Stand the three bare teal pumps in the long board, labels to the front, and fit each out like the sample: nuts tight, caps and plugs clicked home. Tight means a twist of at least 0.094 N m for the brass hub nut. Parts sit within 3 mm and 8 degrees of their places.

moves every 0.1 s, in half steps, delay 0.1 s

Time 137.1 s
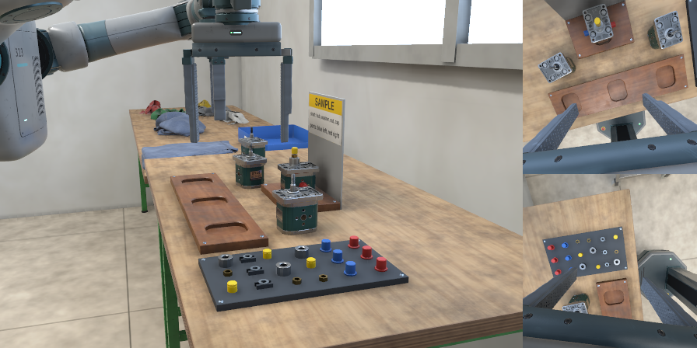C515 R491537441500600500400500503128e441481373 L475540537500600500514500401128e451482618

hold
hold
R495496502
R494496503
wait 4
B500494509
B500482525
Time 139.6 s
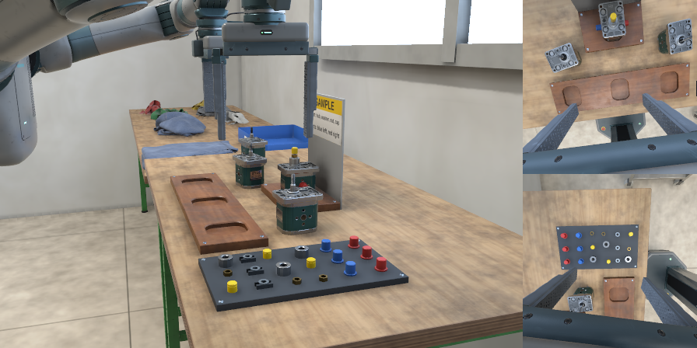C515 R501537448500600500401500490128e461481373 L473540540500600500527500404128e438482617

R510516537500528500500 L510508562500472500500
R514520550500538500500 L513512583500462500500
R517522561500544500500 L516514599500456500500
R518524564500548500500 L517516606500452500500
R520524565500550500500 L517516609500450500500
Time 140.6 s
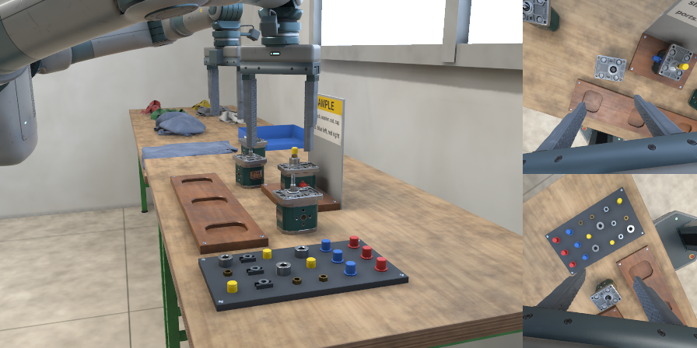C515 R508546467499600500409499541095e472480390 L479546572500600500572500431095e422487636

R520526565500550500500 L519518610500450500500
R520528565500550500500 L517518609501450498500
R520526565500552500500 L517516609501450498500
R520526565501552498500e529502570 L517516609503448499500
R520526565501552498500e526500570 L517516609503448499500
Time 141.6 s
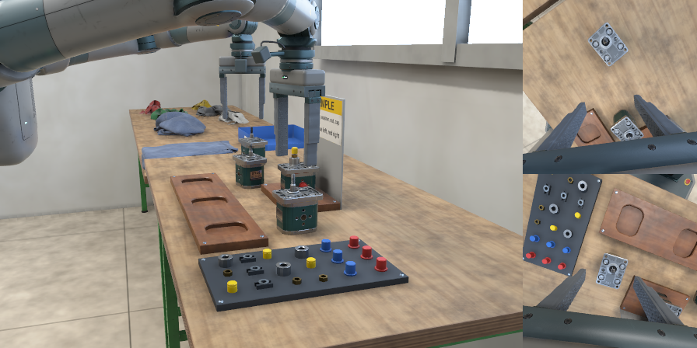C515 R516557492500600499455500589095e483481414 L487553616499600499600501493095e408493648

R499514506501516498500 L518514607503450499500e499510502
L517516604503450499500e503510499
L517516597501452498500
L515520587501456498500
R499500497 L510522562501464498500
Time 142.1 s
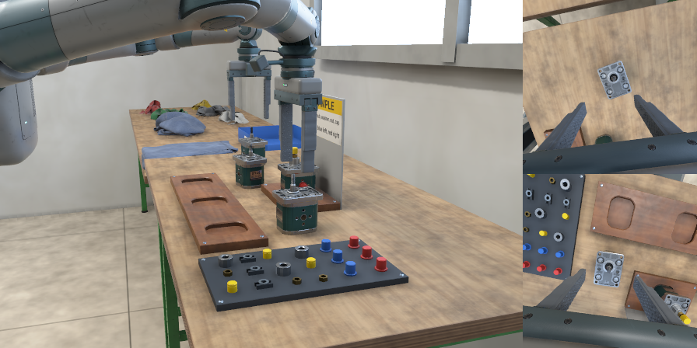C515 R517560494500600500466500594095e484482416 L491556637500600500596500527095e407494649

L505524537503474499500
L501516514503484499500
hold
L498502499
L496500498500500500500
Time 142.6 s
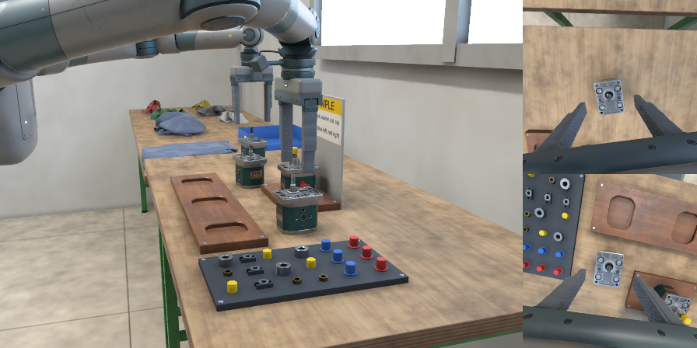C515 R517561494500600500466500594095e484482416 L493561645500600500590500544095e407496649

hold
hold
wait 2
R497498496 L497496496
R498498495 L497494494
hold
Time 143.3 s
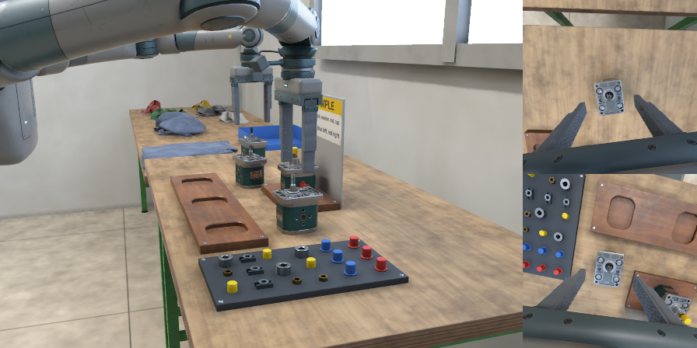C515 R517561494500600500466500594095e484482416 L493561645500600500590500544095e407496649

hold
hold
hold
R499514497 L500514496
R500532496 L501532494
R500554496 L501554494
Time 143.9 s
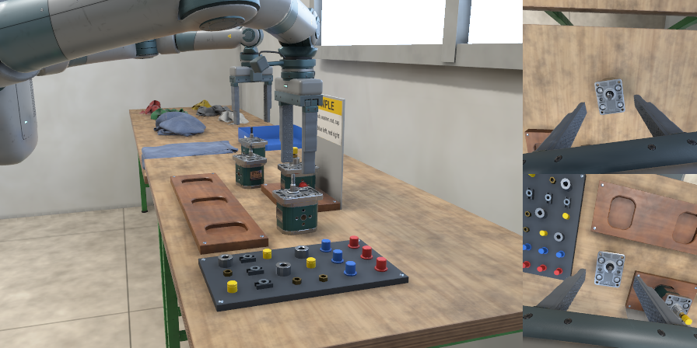C515 R517561494500600500466500594095e484482416 L493561645500600500590500544095e407496649

R500570496502500501500 L501568494
R499578497 L500576496
R498578499 L499578497
R498568499e507538508 L499566497
R496554498e506528510 L496552498
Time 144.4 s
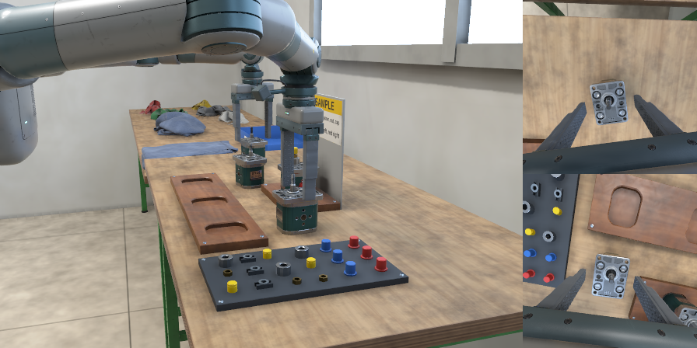C515 R518575493499600500466500594095e485490416 L493575644500600500590500544095e408502649

R498532499 L498532499
R496516498
hold
hold
hold
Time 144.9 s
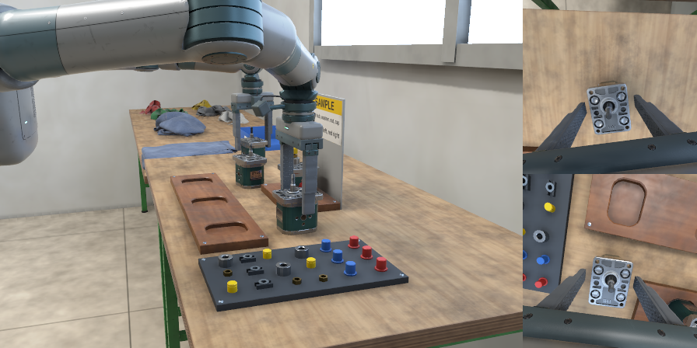C515 R517581494500600500466500594095e486493416 L493581644500600500590500544095e408506649

R499498497500500500460 L499496497500500500460
R499498497500500500460 L499496497500500500460
R499498497500500500460 L497496496500502500460
R499498497500500500490 L498496499500500500460
R498496499500500500490 L498494499500500500490
R498486499501500498490 L498484499500500500490
R496472498 L497470496500498500490
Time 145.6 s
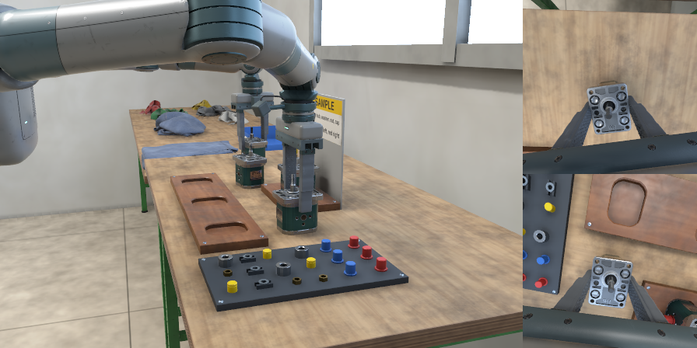C515 R517581494500600500466500594067e486493416 L493581644500600500590500543067e408506649

R483452493500502500500 L492450489500490500500
R463434489500504500500 L486430475501478498500
R425438479501506498500 L468424445501466498500
R394446469501506498500e481468454 L450424415501458498500e482466509
R373462462500506500500e478474448 L440434391500452500500e477468513
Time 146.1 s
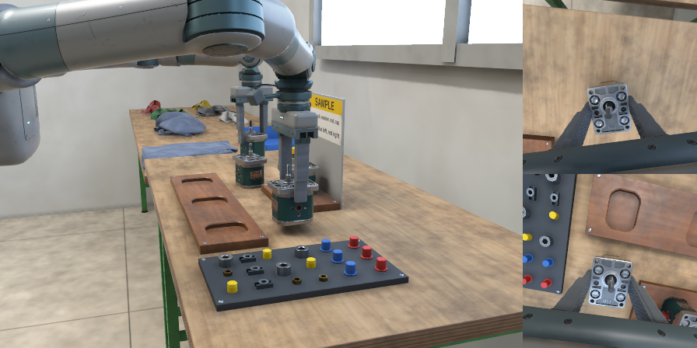C515 R514575493500600500468500595067e485489413 L492574641500600500586500552067e406502650

R367470461500506500500e479478450 L434440381500450500500e482472509
R368478462e480484456 L434446377500448500500e488476505
R381484464501506503500e483488464 L433448379500448500500e494476499
R408498472501504503500e488496476 L431448378500448500500e501474498
R440508482e495506488 L432450376498448499500e505474496
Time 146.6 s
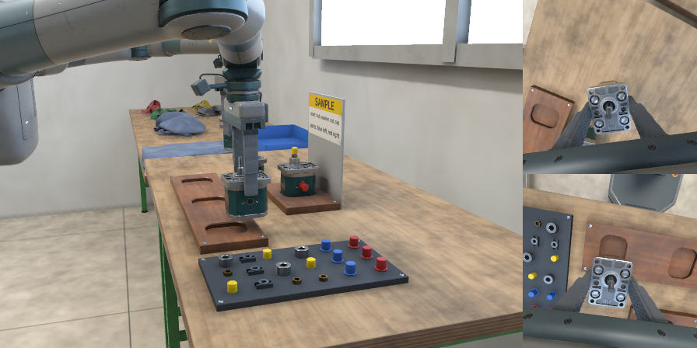C515 R489570486501600500471500596067e480484403 L480564620500600501564499577067e401497653

R467510489500502500500e501508498 L432450376498448499500e513474489
Re503506504 L432450376497448501500e520470483
L432450376499448502500e529466479
L431450378499448502500e533464477
L434462384500448500500e536468474
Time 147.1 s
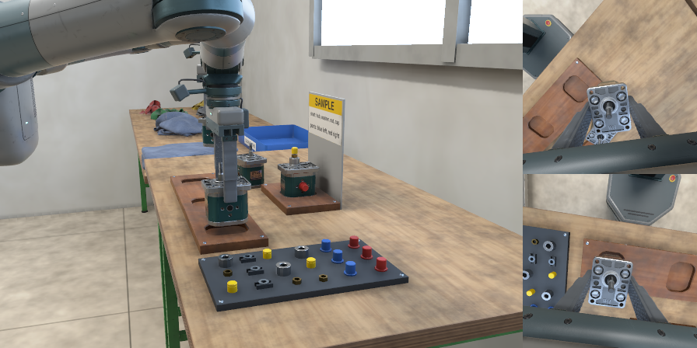C515 R482573484500600500473500596067e479485401 L467556596500600500533500595067e402491651

L441478397500448500500e540478471
L453512417500448500500e537498477
L465546441500448500500e532516483
L480578465499450502500e526536489
L489592483499454502500e518548496
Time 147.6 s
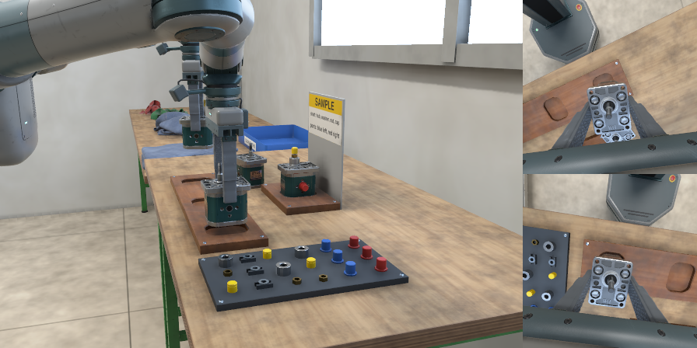C515 R482573483500600500473500596067e479485401 L457555577500600501498499600067e409488647

L492584494499464502500e513546498
L495562497500474500500e506534501
L495534497501484498500e504522500
Le503508499
L496498498
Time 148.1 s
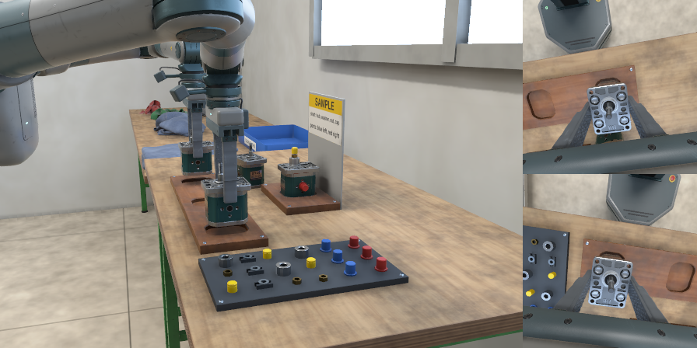C515 R482573484500600500473500596067e479485401 L456572575499600500474500596067e411496647

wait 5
L496490500
R496490500
hold
hold
hold
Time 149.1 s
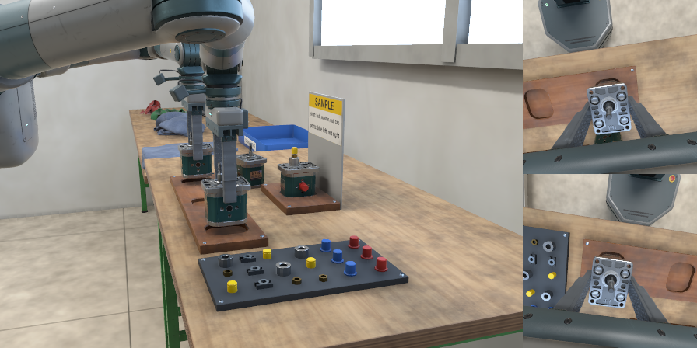C515 R482573484500600500473500596067e479486401 L456573575500600501472499596067e411496647

R496496500 L496498498
R496504500e504500509 L496504498
R495510502 L496510498
R496514500 L498512499
R496512500 L498512499
R496510498 L496510498
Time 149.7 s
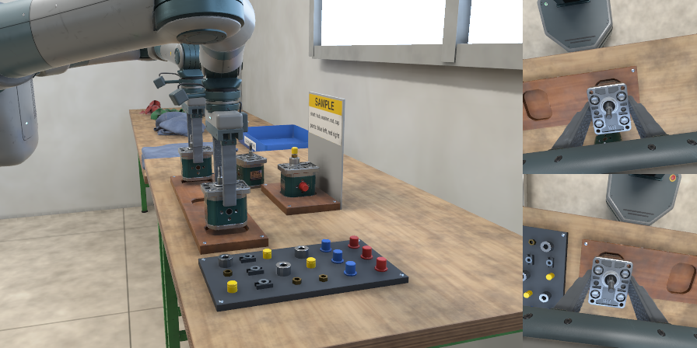C515 R481575484500600500473500596067e480486401 L456575575500600501472499596067e411497647

R496506498 L496508498
R496504498 L496506498
R496504498 L496504500
R498502499 L496502500
hold
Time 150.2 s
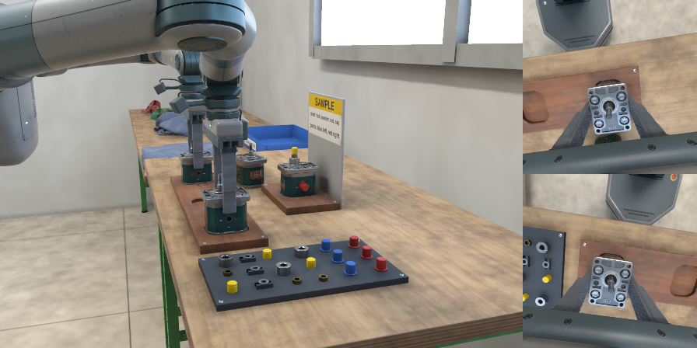C515 R481578484500600500473500596067e480488402 L456578575500600501472499596067e411500647

hold
R496492500 L498492499500500500500
hold
hold
hold
R496500498500500500528 L496500498500500500528
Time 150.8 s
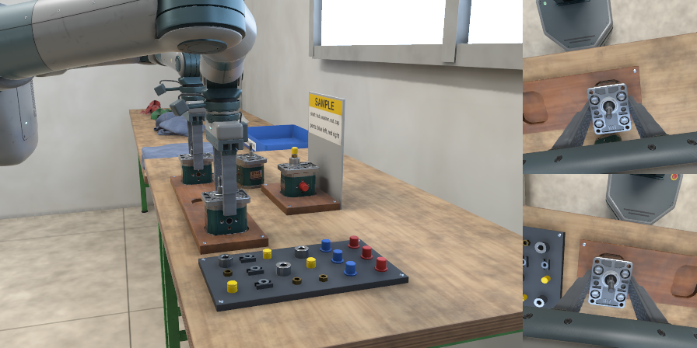C515 R481579484500600500473500596067e480489402 L456579575500600500473500596067e411500647

hold
R496500498
hold
R500496500 L499498502500502500500
R498476499500494500500 L499488502500508500500
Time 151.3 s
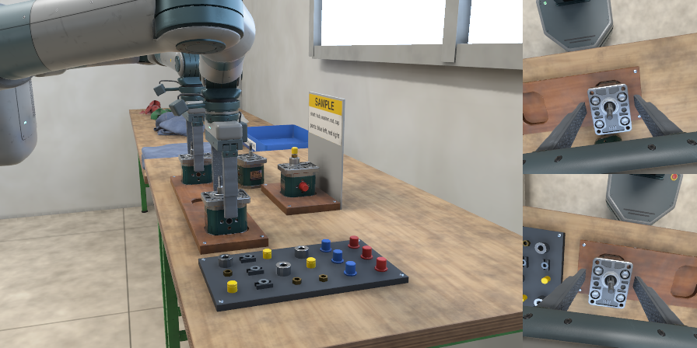C515 R481579484500600500473500596095e480489402 L456579575500600500473500596095e411500647

R498450499500488500500 L497474501500516500500
R498414499500478500500 L496456498500528500500
R497388496500472500500e483442489 L498442499500538500500
R498378483500464500500e475438478 L504436500500546500500
R499390463500458500500e468450458 L511436501500550500500
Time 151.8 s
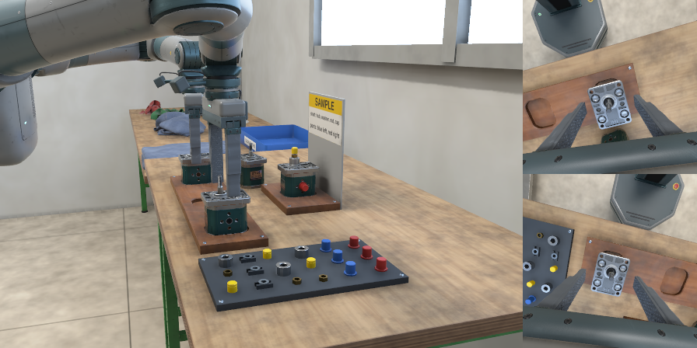C515 R482566484500600500462500593095e479484400 L456573575500600500488500599095e411498647

R501436430500456500500e459482431 L517444502500552500500
R504488398500456500500e452518407 L528450503500552500500
R504532376500458500500e443546389 L537458503500552500500
R506556368500460500500e436558385 L546464506500552500500
R505568367498462499500e433564392 L554474508500554500500
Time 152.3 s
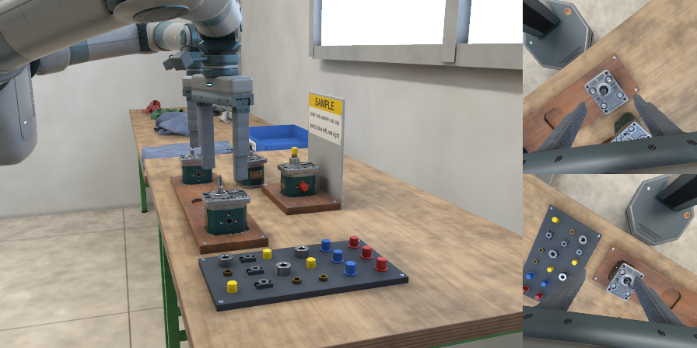C515 R482559468500600501437499578095e470481386 L461563576500600500523500597095e412492646

R504576373498464499500e429560399 L561482509500554500500
R503584395498470499500 L566486512500552500500
R502592420498476499500 L569488511498552499500
R499584450 L570490512498552499500
R499568472498492499500 L571490515498552499500
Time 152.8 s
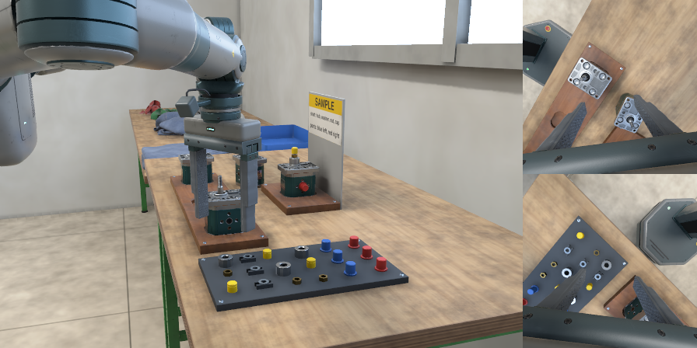C515 R483575446500600501422500562095e458492367 L473560578499600500556501583095e416492642

R498540490 L571490515501552498500
R497520496 L569490514501552498500e534498470
R498506499500500500500 L560496511501550498500e530500473
R497500501 L549502510501546498500e526500476
L533510506501538498500e521510482
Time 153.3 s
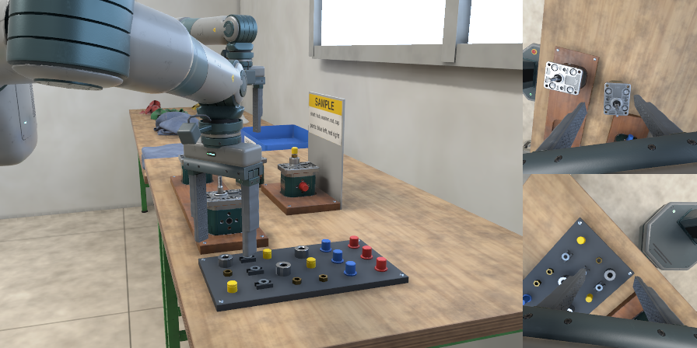C515 R484583444500600500420500560095e456497365 L487558580499600500581501559095e423492637

L518514505501528498500e512512490
L507512504
hold
hold
hold
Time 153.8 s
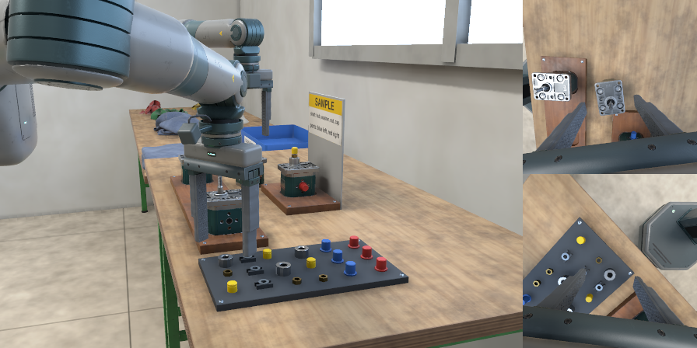C515 R484583444500600500420500560095e456497365 L491561581500600500589500545095e425493635

hold
hold
hold
L499498502
hold
R499498502
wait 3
L497514496498502499500
L499532493
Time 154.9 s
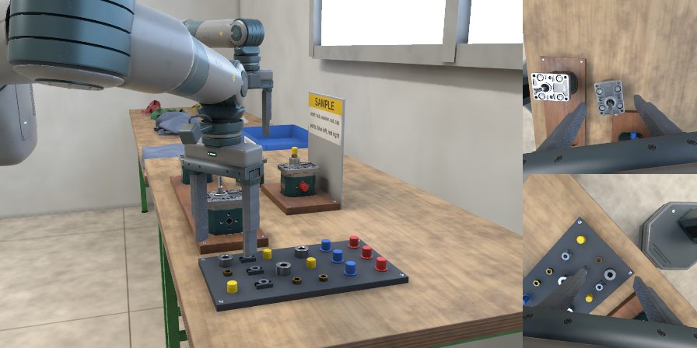C515 R484583444500600500420500560095e456497365 L491561581500600500589500545095e425493635

L499554493
L499568493500502500500
L499578497
L498578499
L497568501
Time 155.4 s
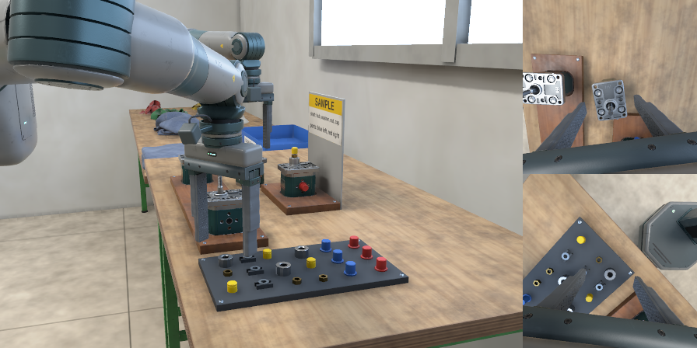C515 R484583444500600500420500560095e456497365 L491571580500600500590500544095e426499635

L497552501
L497534501
hold
hold
hold
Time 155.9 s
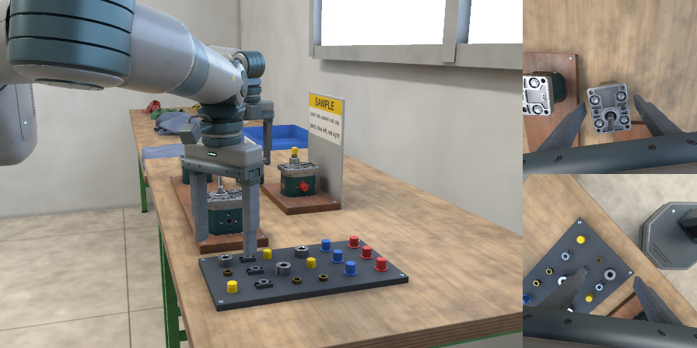C515 R484583444500600500420500560095e456497365 L491581580500600500590500544095e426505634

hold
L497498501500500500460
L497498501500500500460
L497498501500500500460
L497498501500500500460
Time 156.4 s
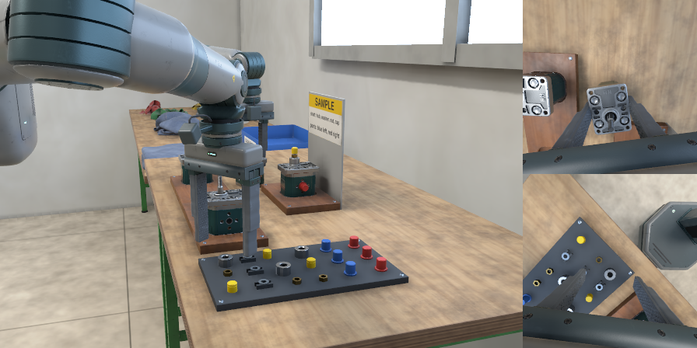C515 R484583444500600500420500560095e456497365 L491581580500600500590500544066e426505634

L497496501500500500490
L497486501500500500490
L497472501500502500490
L496462498500510500500
L497450494499520497500
L491452484499532497500
L486448475499542497500
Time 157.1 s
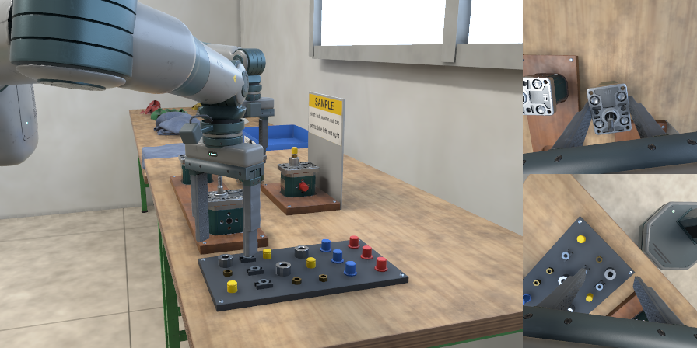C515 R484583444500600500420500560095e456497365 L491578580499600500591501540067e426503634

L481458463500546500500e511476488
R497498501 L478466452500550500500e516484483
L473476445500550500500e520490479
L470480441500550500500e521492477
L471482439500550500500e521494477
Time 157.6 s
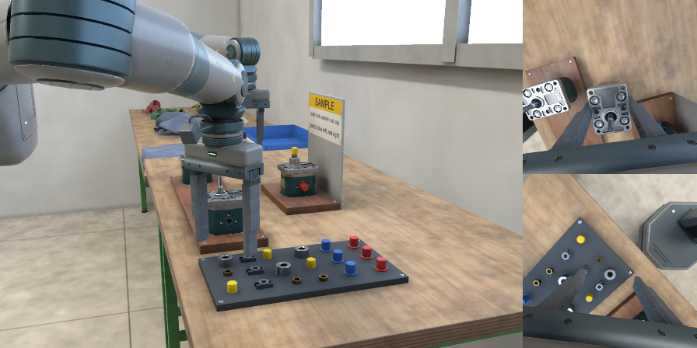C515 R484583444500600500420500560095e456497365 L488572573500600500599500511067e428500633

L470484441500550500500e522494475
L470484441500550500500e523494474
L470484441500550500500e523496474
L469484439500550500500e524498472
L470484441498550499500e521496473
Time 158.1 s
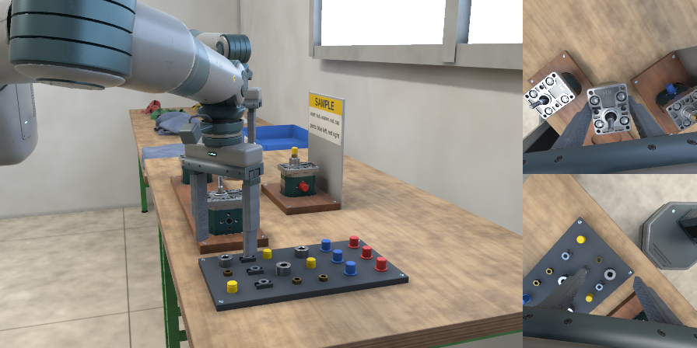C515 R484583444500600500420500560095e456497365 L483570561500600500597500476067e431499629

Re504500505 L470484441497550501500e522492471
L470484441500550500500
L470482441500550500500
L470484441500550500500
L470484441500550500500
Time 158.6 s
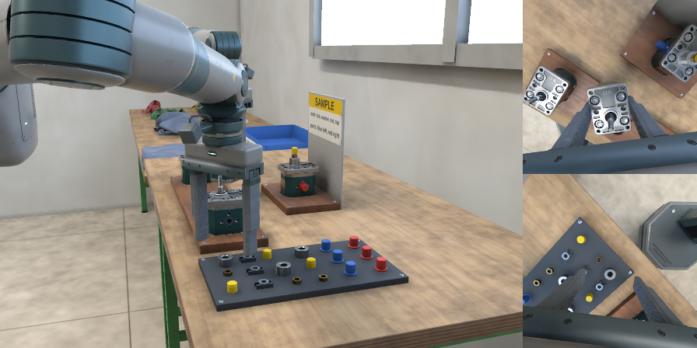C515 R484583444500600500420500560095e456496365 L477569549500600500584500445067e436497623

L470484441500550500500
L470484441500550500500
L470484441500550500500
L473490448498550499500
L476498456498550499500
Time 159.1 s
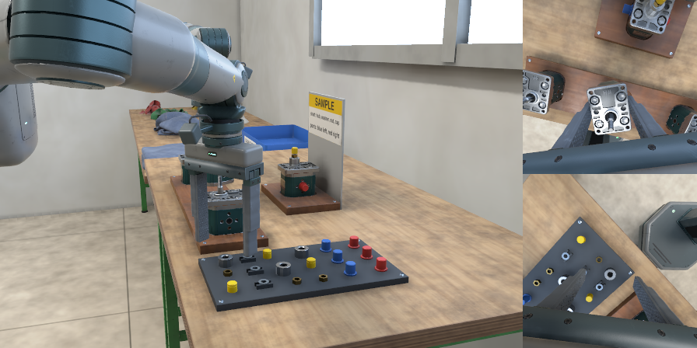C515 R484583444500600500420500560095e456496365 L472568537500600500560501420067e441497616

L481510467499548502500
L485518476499544502500
L491520486500534500500e508518489
L494516495500524500500e505510491
L495506497500514500500e504502493
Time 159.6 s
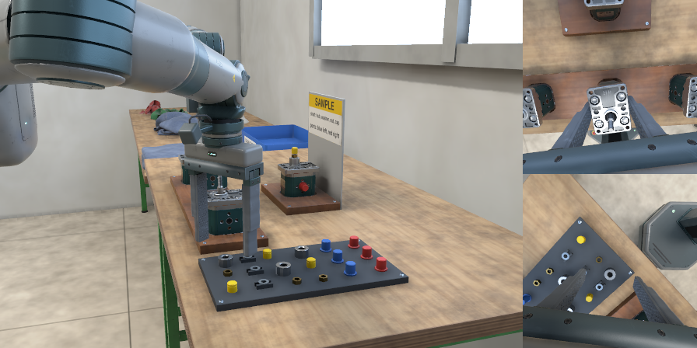C515 R484583444500600500420500560095e456496365 L469571530499600500532500405067e444500611

L496500500
hold
hold
hold
hold
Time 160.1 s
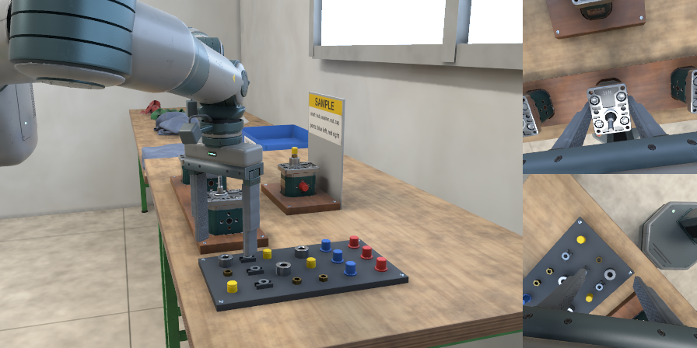C515 R484583444500600500420500560095e456496365 L469573530499600500526500404067e444500611

L497496501
L497500501
L497508501
L497512501
L497512501
L496510503
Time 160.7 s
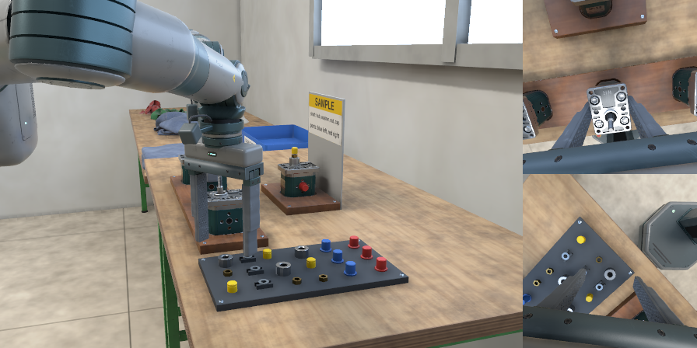C515 R484583444500600500420500560095e456496365 L469575530499600500526500404067e444502611

L496506503
L496506503
L497504501
L497502501
hold
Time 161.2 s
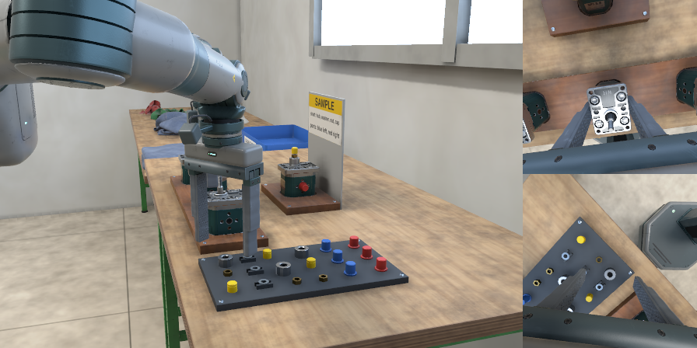C515 R484583444500600500420500560095e456496365 L469579530499600500526500404067e444504611

hold
hold
L496492500
hold
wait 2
R497498501500500500460
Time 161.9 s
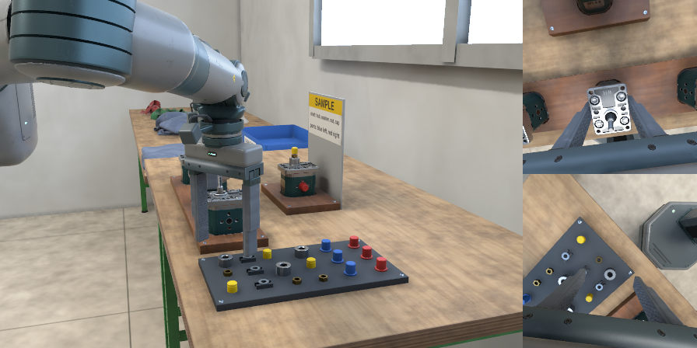C515 R484583444500600500420500560095e456496365 L469579530499600500526500404067e444504611

R497498501500500500460
R497498501500500500460
R497496501500500500477
hold
hold
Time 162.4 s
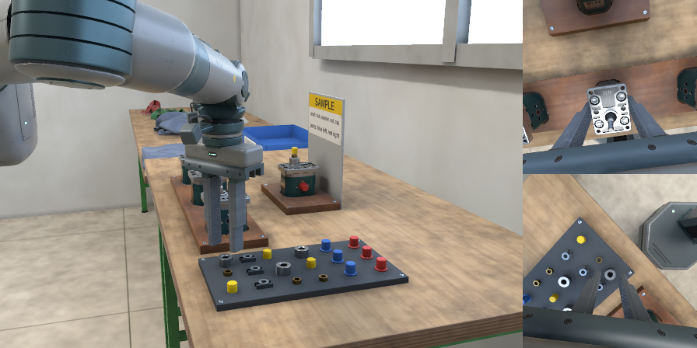C515 R484583444500600500420499560036e456496365 L469579530499600500526500404067e444504611

R495498502
R495506502
R495516502
R496524500499498497500
R497530501
R497530501
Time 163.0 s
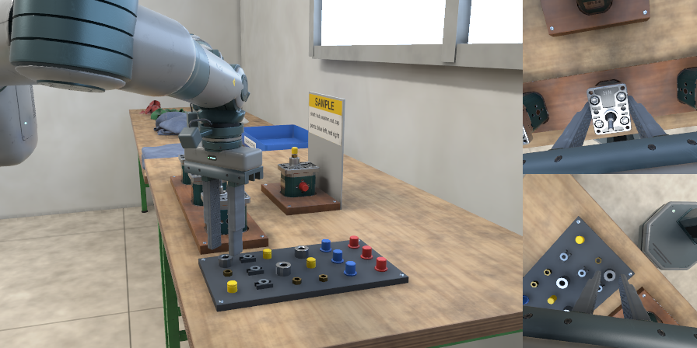C515 R484585444500600500420500560036e457497366 L469579530499600500526500404067e444504611

R497528501500500500500
hold
R497508501
hold
hold
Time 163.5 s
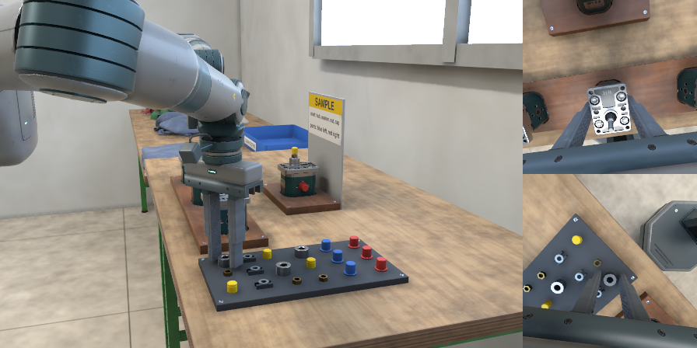C515 R484590444500600500420500560036e457500366 L469579530499600500526500404067e444504611

hold
R497498501500500500464 L497498501500502500528
hold
hold
L496502503500500500500
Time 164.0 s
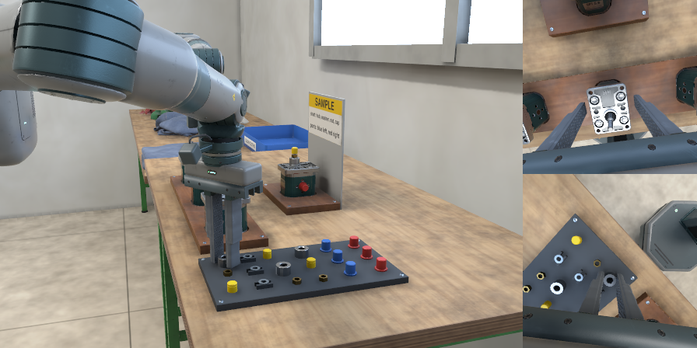C515 R484590444500600500420500560024e457500366 L469579530499600500526500403095e444504611

R497496501 L498498504500498500500
R497486501 L496478503500492500500
R496470503 L496452503500484500500
R495446509500494500500 L496416503501474498500
R494424520500486500500 L494392511501464498500
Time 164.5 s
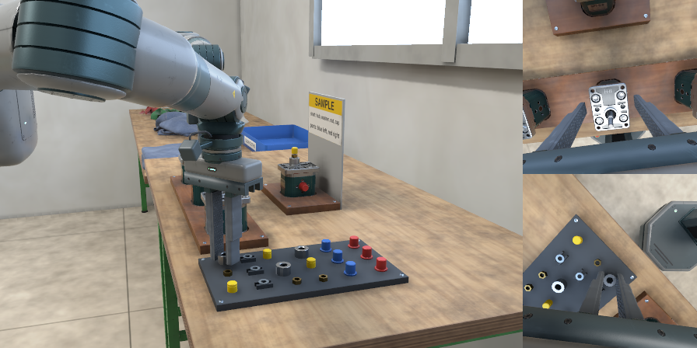C515 R484588444500600500420500560024e457499366 L469575530499600500530500405095e444503611

R493408548500476500500e526454532 L487388529501456498500
R489402576498470499500 L476400555500452500500
R487404602498468499500 L463426587498450499500e442448576
R485410619500466500500 L453450615500450500500
R482414624500466500500 L447466630500450500500
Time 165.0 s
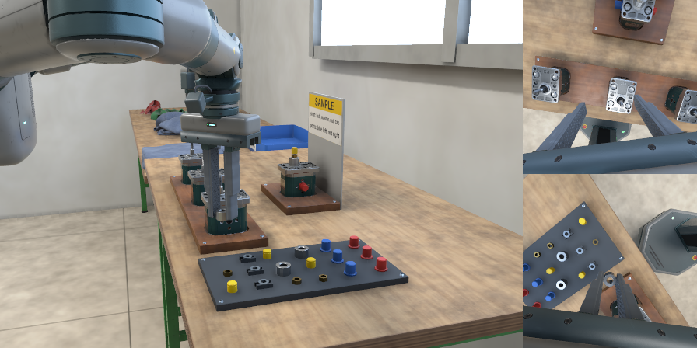C515 R482571456500600500411500546024e462491372 L466557539500600500557500418095e439491617

R481418626500466500500e564440611 L444474636500452500500
R482430619500468500500e557444611 L443476637500452500500
R483448609500468500500e549456605 L443478637500452500500
R487478581502474501500e536480578 L442478639500452500500
R492506550502478501500 L443478637502452501500
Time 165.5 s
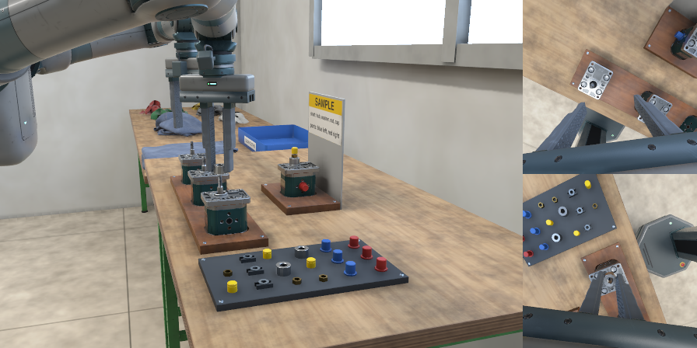C515 R480557479500600500403501525024e474480393 L455552565501600500581499441095e419488639

R495516522 L443478637501452503500
L444478636502452501500
L444478636502452501500e363510566
L442480637502452501500e361510558
L443480637502452501500e367514547
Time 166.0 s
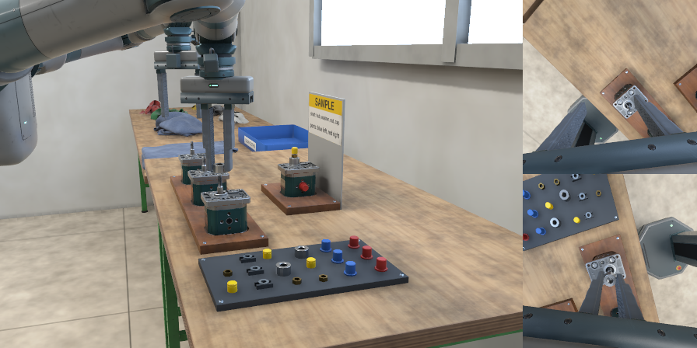C515 R479559483500600500402500517024e477480399 L445548593501600500596499471095e393489656

L443480637502452501500e369516539
L443478637502452501500e373518530
L443478637502452501500e380518522
L444478636502450501500
L445478634502452501500
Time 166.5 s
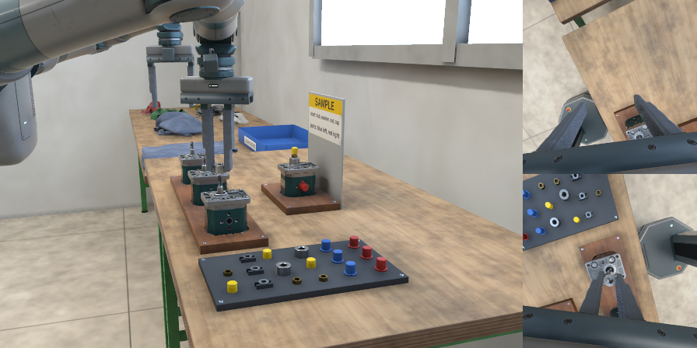C515 R479559484500600500402500517024e477480399 L434544620500600500600500503095e366492664

L446482628502454501500
L453486615502458501500
L464498585503466499500
L476510553503474499500
L487512525
